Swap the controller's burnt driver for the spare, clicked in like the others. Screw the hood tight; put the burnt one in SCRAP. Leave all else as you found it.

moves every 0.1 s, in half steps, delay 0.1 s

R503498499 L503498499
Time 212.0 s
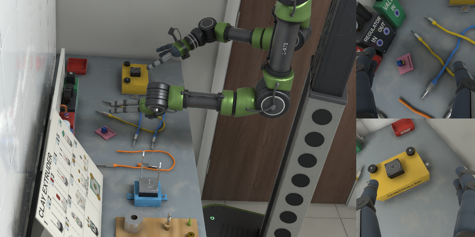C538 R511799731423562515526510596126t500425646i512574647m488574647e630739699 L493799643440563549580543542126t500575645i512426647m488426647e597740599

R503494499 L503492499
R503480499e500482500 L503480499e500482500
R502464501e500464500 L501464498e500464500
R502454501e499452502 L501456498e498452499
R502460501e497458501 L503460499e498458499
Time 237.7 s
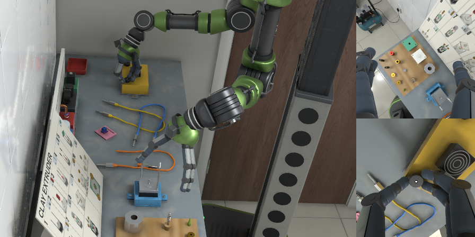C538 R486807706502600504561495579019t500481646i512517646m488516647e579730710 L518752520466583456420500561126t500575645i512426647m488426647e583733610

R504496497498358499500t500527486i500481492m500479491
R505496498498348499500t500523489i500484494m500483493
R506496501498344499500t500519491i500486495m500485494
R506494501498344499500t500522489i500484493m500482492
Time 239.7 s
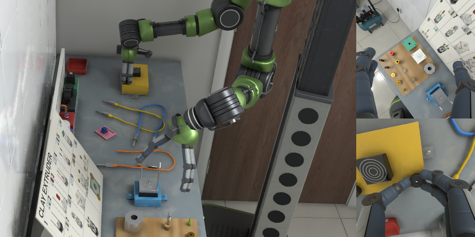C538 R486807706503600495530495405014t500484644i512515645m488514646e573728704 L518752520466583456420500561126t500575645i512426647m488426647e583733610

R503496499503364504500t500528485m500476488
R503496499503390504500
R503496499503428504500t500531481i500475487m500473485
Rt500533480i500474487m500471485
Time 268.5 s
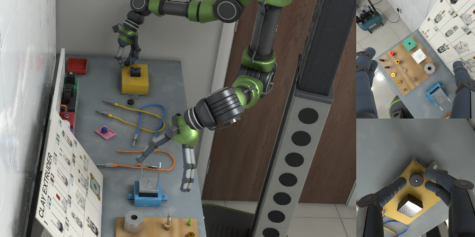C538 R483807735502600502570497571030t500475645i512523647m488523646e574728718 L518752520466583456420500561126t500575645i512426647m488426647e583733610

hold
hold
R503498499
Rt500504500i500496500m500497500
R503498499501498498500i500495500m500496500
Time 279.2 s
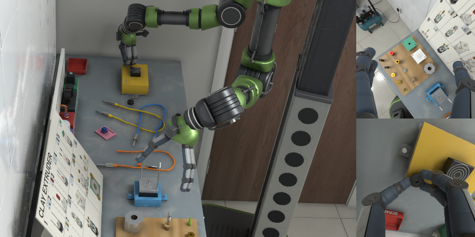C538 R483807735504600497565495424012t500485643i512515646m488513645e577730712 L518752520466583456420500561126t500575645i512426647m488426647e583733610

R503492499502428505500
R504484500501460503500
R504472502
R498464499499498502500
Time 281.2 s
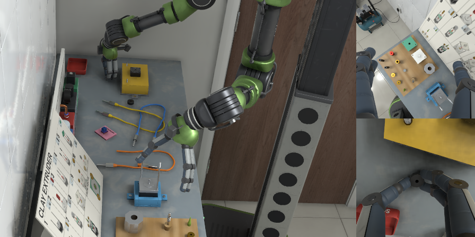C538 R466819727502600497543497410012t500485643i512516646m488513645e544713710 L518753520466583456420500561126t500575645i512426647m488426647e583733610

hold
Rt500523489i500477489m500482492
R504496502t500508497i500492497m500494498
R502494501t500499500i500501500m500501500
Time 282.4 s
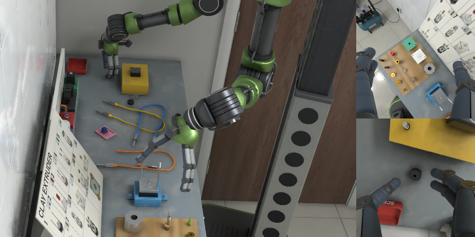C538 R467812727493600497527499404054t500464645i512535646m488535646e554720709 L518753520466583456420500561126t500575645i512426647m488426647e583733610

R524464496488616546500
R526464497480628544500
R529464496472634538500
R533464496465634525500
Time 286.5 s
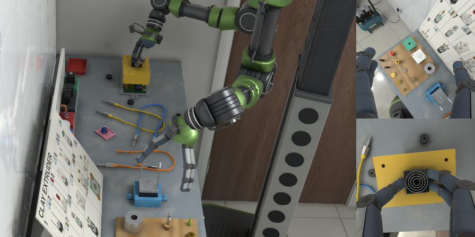C538 R494793721466594497492500600033t500476643i512526646m488526646e593733711 L518752520466583456420500561126t500575645i512426647m488426647e583733610

R598470482
R626486476
R639502473502500501500
R640518474
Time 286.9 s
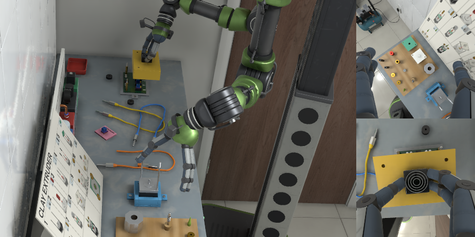C538 R511789717465594497492500600033t500476643i512526646m488526646e609733705 L518752520466583456420500561126t500575645i512426647m488426647e583733610

R615540479
R584560484
R549570491
R524574496
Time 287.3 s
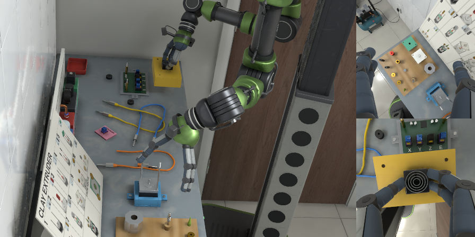C538 R525795715465594498492499600033t500476643i512526646m488526646e622731699 L519752520466583456420500561126t500575645i512426647m488426647e583733610

R509566500
R504556500
R502542501
R503532499
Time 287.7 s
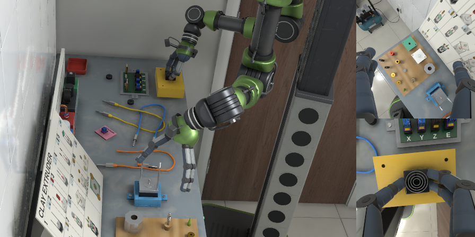C538 R527805714465594498492500600033t500476643i512526646m488526646e621731699 L518752520466583456420500561126t500575645i512426647m488426647e583733610

R503520499
hold
hold
hold
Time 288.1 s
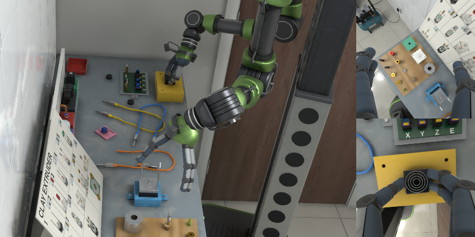C538 R527808714465594498492499600033t500476643i512526646m488526646e621731700 L518752520466583456420500561126t500575645i512426647m488426647e583733610

hold
Rt500522491i500479493m500479493
R502500501t500501500i500499500m500499500
R502496501t500499500i500501500m500501500
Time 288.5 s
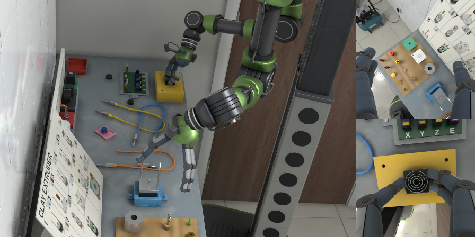C538 R527808714465594498492499600034t500475644i512526646m488526646e621731700 L518752520466583456420500561126t500575645i512426647m488426647e583733610

R502492501498500499500t500498500i500503500m500503500
R502486501t500498500i500504500m500504500
R502480501t500492500i500508500m500508500
R502470501t500481501i500516500m500516500
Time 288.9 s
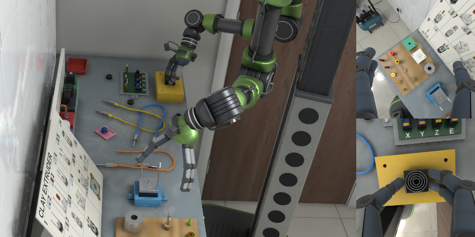C538 R527807714466594498492499600042t500471644i512531646m488531646e621731700 L518752520466583456420500561126t500575645i512426647m488426647e583733610

R499462502t500478501i500519500m500519500
R482458505502502501500t500483501
R459462511m500509500
R431474517505502503500
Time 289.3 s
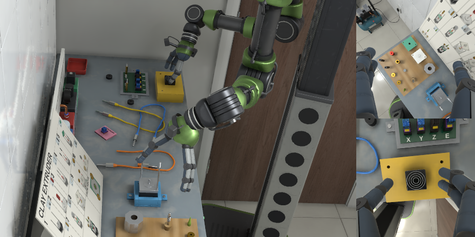C538 R525801715465594499493499600081t500450645i512548646m488548646e621731700 L518752520466583456420500561126t500575645i512426647m488426647e583733610

R408486523507500504500
R393494527507500504500
R390496528507502504500
R401498524507502504500
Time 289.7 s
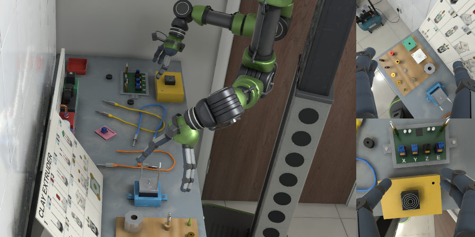C538 R508799719464593503493495600083t500449645i512549646m488550646e609733705 L518752520466583456420500561126t500575645i512426647m488426647e583733610

R419498520507502504500
R447498512
hold
hold
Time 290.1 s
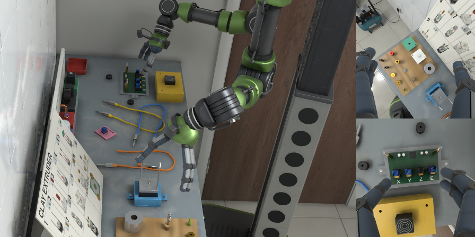C538 R499799721463593505494492600083t500449645i512549646m488550646e600733709 L518752520466583456420500561126t500575645i512426647m488426647e583733610

hold
hold
hold
R497500505491524491500t500505500i500495500m500495500
R491504509481548479500t500513500i500487500m500487500
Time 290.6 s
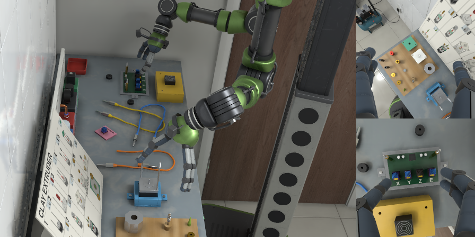C538 R499799721463593505494492600083t500449645i512549646m488550646e599733709 L518752520466583456420500561126t500575645i512426647m488426647e583733610

R487506513473578469500
R481510515472598462500t500512500i500488500m500488500
R480514517477610457500t500506500i500495500m500495500
R480518517481614457500t500522495i500483497m500483497
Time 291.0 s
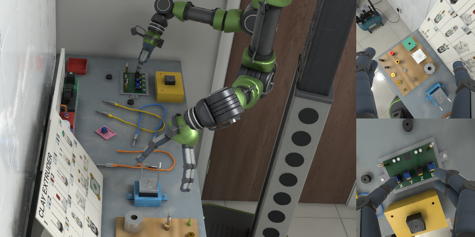C538 R496801724484599504540502592055t500464645i512535646m488536646e594733711 L518752520466583456420500561126t500575645i512426647m488426647e583733610

R481524515487608458500t500504500i500497500m500497500
R483528512493594465500t500520495i500484497m500483497
R489530508496566476500t500491502i500505501m500505501
R494528504i500505501m500505501
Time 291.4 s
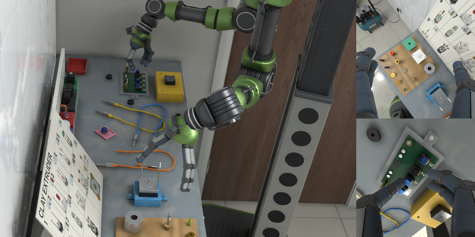C538 R494805726505600502578495562031t500478643i512525645m488525645e586732712 L518752520466583456420500561126t500575645i512426647m488426647e583733610

R499524502
R502520501
hold
hold
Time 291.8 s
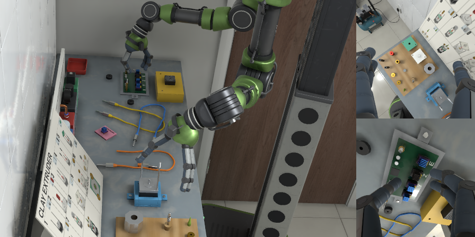C538 R494809726509600501584492554049t500466645i512532646m488533646e585732713 L518752520466583456420500561126t500575645i512426647m488426647e583733610

hold
R503500499
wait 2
Rt500513500i500512500m500487500
hold
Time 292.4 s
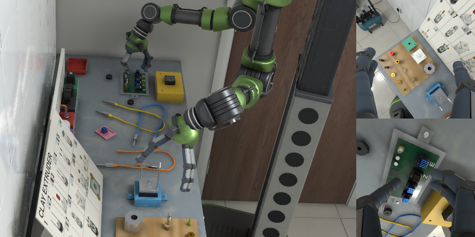C538 R494809726508600501584493554049t500466645i512533646m488533646e585732713 L518752520466583456420500561126t500575645i512426647m488426647e583733610

hold
Rt500505500
hold
hold
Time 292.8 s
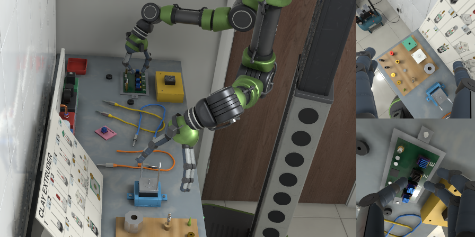C538 R494809726508600501584493554036t500479645i512544646m488520646e585732713 L518752520466583456420500561126t500575645i512426647m488426647e583733610

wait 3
R502508501
R502516501501502498500
R503524499
R503526499
R503522499
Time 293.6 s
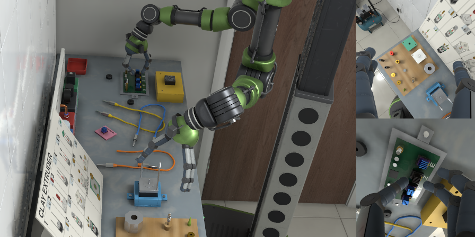C538 R494812726509600501584492553036t500479645i512544646m488520646e584731713 L518752520466583456420500561126t500575645i512426647m488426647e583733610

R502518501
hold
hold
hold
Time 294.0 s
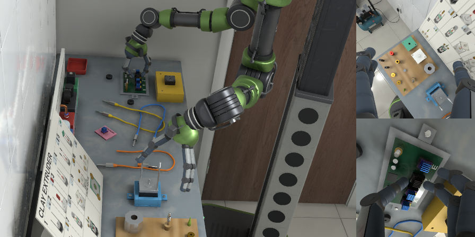C538 R494815726509600501584492553036t500479645i512544646m488520646e583731713 L518752520466583456420500561126t500575645i512426647m488426647e583733610

hold
Rt500509500m500491500
Rt500518497m500481495
hold
Rm500479492
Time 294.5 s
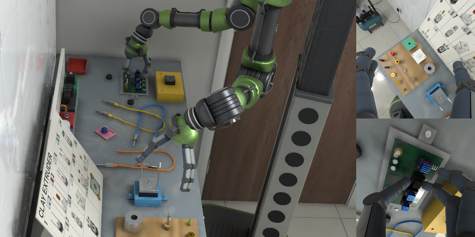C538 R494815726510600501584491553024t500489645i512544646m488515647e583731713 L518752520466583456420500561126t500575645i512426647m488426647e583733610

Rt500514495m500472486
Rt500515494
Rm500472486
Rt500515494
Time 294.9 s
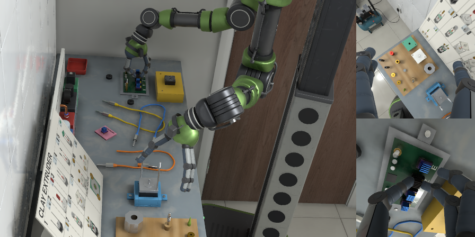C538 R494815726510600501584491553021t500491645i512544646m488515647e583731713 L518752520466583456420500561126t500575645i512426647m488426647e583733610

Rt500513495
hold
hold
R504498502499500506500
